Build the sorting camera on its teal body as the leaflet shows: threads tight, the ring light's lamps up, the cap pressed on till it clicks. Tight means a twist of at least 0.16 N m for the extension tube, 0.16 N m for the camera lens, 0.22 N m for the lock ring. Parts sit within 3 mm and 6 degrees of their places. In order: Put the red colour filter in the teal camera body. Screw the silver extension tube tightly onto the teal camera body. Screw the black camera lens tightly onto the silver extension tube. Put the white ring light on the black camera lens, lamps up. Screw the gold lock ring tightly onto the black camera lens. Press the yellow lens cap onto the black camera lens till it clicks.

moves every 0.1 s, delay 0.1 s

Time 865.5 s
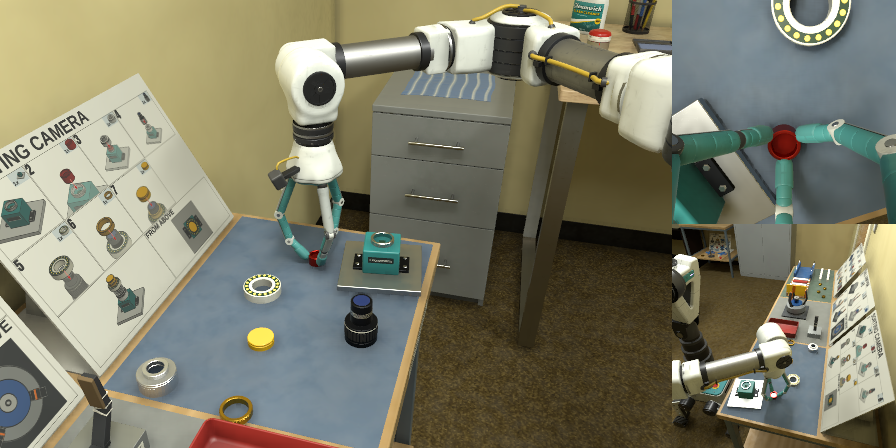C531 R490638453500600499462501593022t500483699i515509699m484509699e571562490

R536451493500484500500
R548450492500482500500
R553458491500481500500e540487509
R553469491500483499500
R545481492500486499500
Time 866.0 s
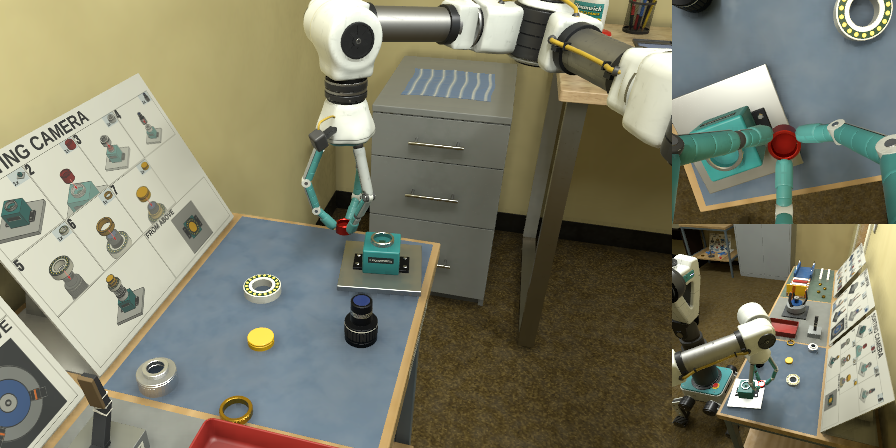C531 R503621451499600499444500583022t500483699i515509699m484509699e582558493

R534491493500491499500
R520496495500495499500
R510498497
hold
hold
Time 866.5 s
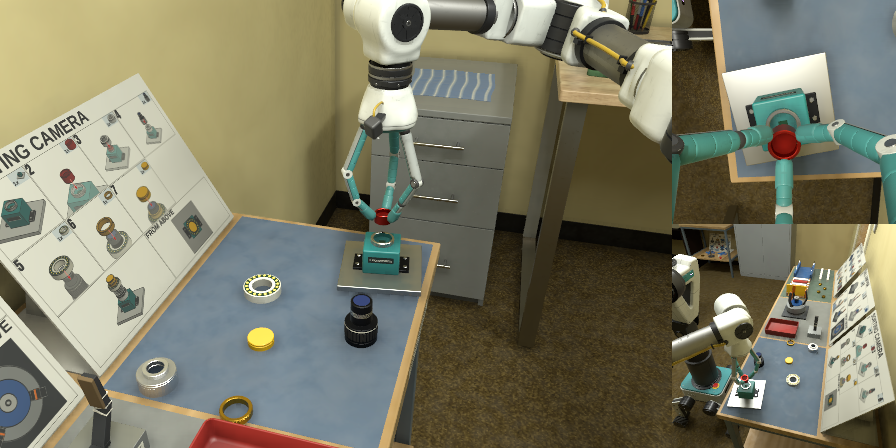C531 R516616449500600500433500575022t500483699i515509699m484509699e591556494

hold
R500503498t500511497i481490493m519491493
R500507497
R500512497
R500514497
R500514498
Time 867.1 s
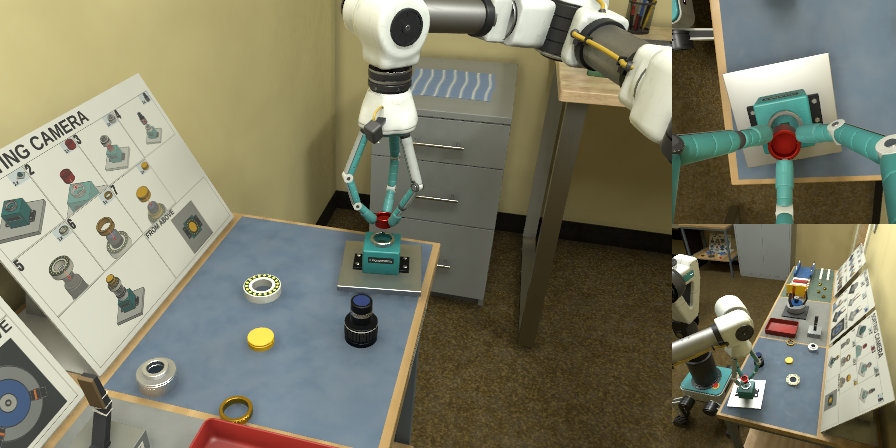C531 R516618449500600499433501575022t500483699i515509699m485510699e591557494

R500512499
R500509499
R501506499
R501505498
R501504499
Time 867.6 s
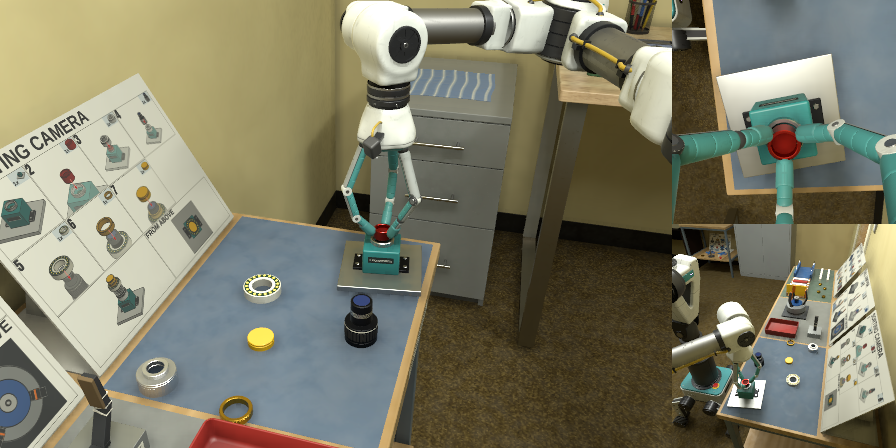C531 R516623448500600499433500575022t500483699i515509699m485510699e591558494

R501504499
R501503499
hold
hold
hold
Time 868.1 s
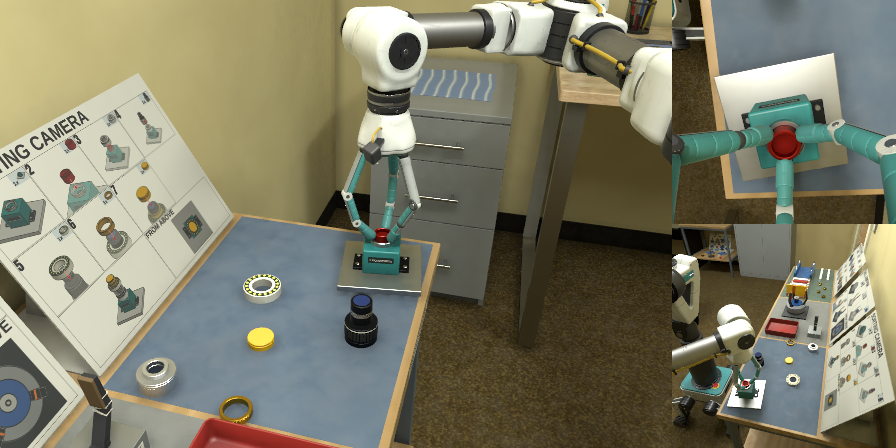C531 R516625449500600499433500575022t500483699i515509699m485510699e592559494

Rt500505499i490495497m509495497
Rt500501500i500500501m500500501
Rt500499500i501500500m499501500
Rt500499500i502501500m499501500
Rt500498499m499501499
Rt500497500i502501500m498501500
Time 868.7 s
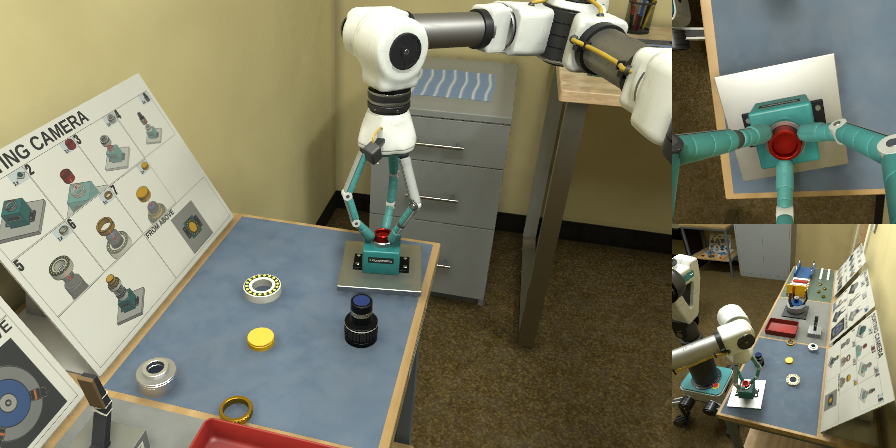C531 R516625449500600499433500575026t500481699i517510700m483511700e592559494

Rt500493500i506504500m495502500
Ri506503500
Ri504502500
hold
Rt500500501
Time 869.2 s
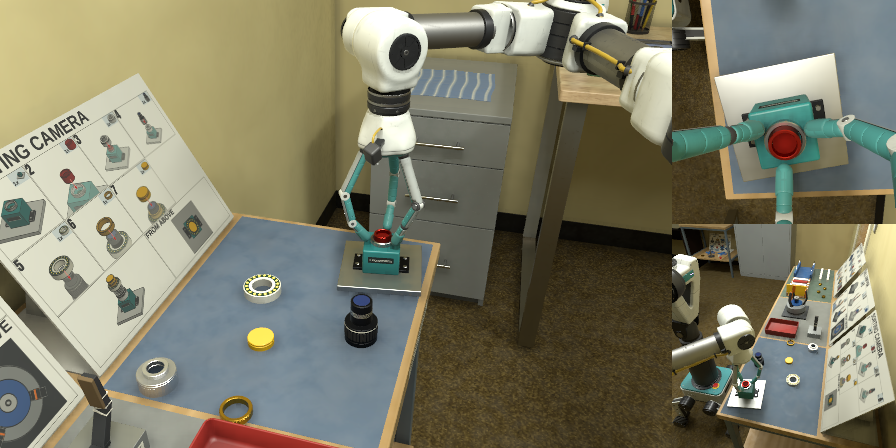C531 R516625449500600499433500575039t500474700i523514700m478513700e592559494

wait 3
R499492497t500498500i501501500m498501500
R496485495t500492500i506503500m493504500
R489478490t500487500i511506500m488506500
R482476484500501500500t500486500i512507500m488507500
R471480475
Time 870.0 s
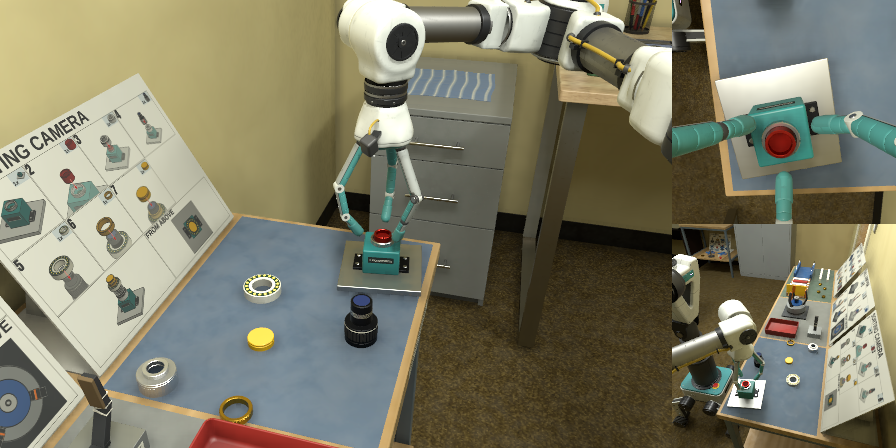C531 R514621447500600499434500575059t500464700i531518700m469518700e590558494

R462487467e452492489
R453494460500501500500
R446497455
R441498450500502500500
R437499446
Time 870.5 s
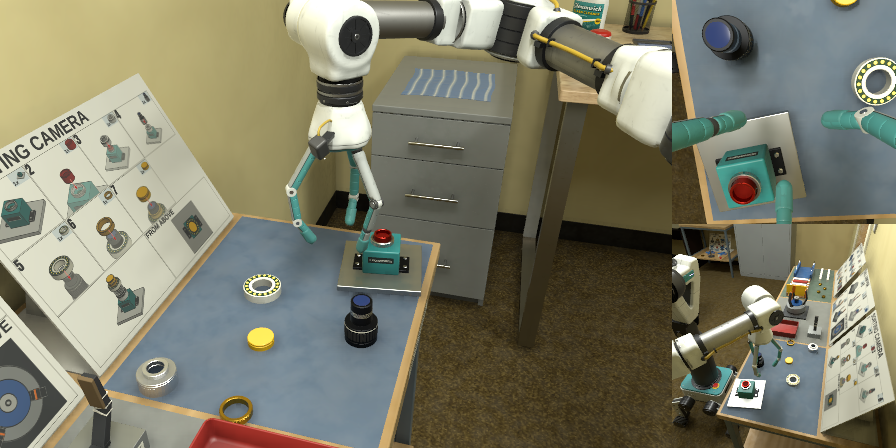C531 R497617433501600499435501576072t500457700i536521700m464521700e569555489

R434499444500502501500
R432499443e431495451
R432498443
R433498444501501502500
R437498446501502502500
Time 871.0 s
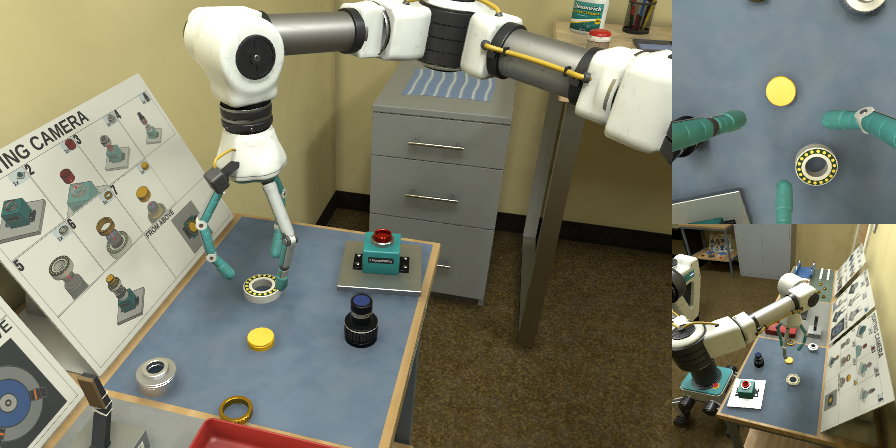C531 R470617411501600499436501577072t500457700i536521700m464521700e540553471

R440500450
R447505455500502501500
R453513460
R462525468
R471533475500501502500
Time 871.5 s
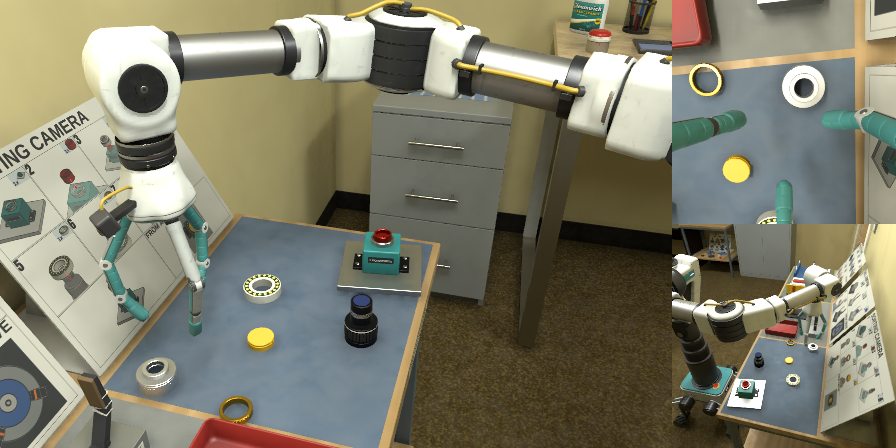C531 R447619393501600500438501579072t500457700i536521700m464521700e520553447

R481533484
R490528491
R496517496
R500509498
hold
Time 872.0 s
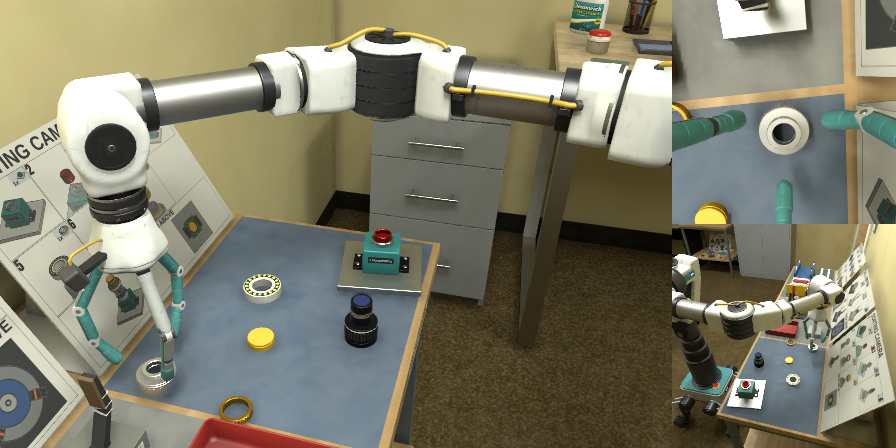C531 R440631388500600500439500579072t500457700i536521700m464521700e515559437

hold
hold
R501502499t500503500i497498500m503498500
R501505498t500505500i495497500m504497500
R501510498t500505500m504497500
R501513498t500506500i495497500m505497500
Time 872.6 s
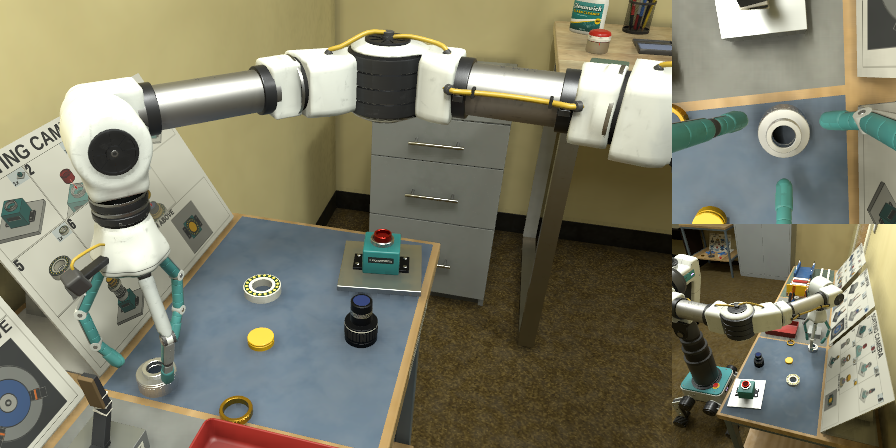C531 R440632388500600499439500579066t500460700i534520700m466520700e515560438

R501515499t500504499i495497499m505497499
R501515499t500509498i489493498m511494498
R501513499t500501500i500499500m501500500
R501509499i503501501
R501505499i505503501m496503501
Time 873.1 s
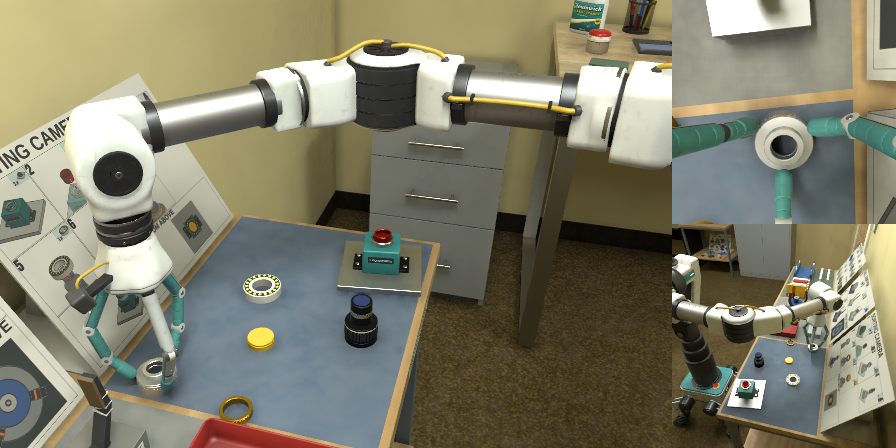C531 R440638387500600499439500579047t500469699i526514699m474515699e515563438

Ri502502500m498501500
Ri500501500
Rt500503500i497498500m503498500
Rt500505500i495497500m504497500
Rt500505500
Rt500505500i495497500m504498500
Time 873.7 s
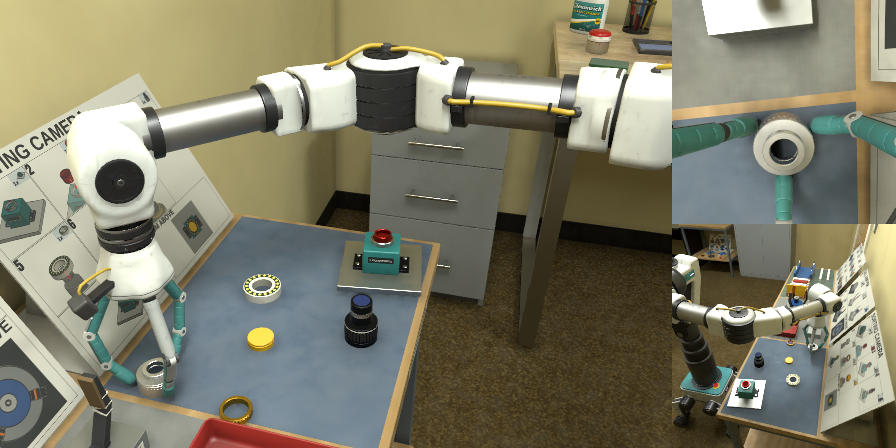C531 R440639387500600499439500579049t500469700i527516700m473516699e515563438

Rt500501500i495497500m504498500
Rt500504499i495497499m504498499
Rt500509497i489494496m511494497
Rt500515496i483490494m517490495
Ri482490494m518489494
hold
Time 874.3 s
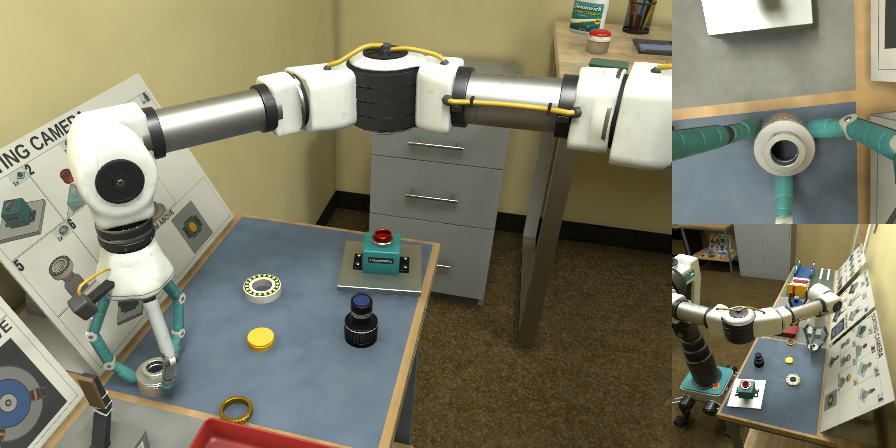C531 R440639387500600499439500579043t500473699i524514699m475515699e515563438

hold
R501490499500498500500i483489495
R503479500500495500500
R509463506500490500500
R518452512500485500500
R529448522500480500500
